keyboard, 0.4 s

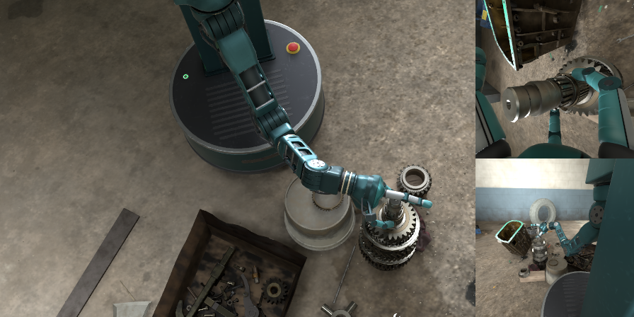R 159 1482 498, 68 69 -24, -66 72 20, 108, tips 0 -108 139, 35 20 154, -34 20 154. Camera 1909, -16 90 41, 98 18 0

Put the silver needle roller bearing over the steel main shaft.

> f5 x15
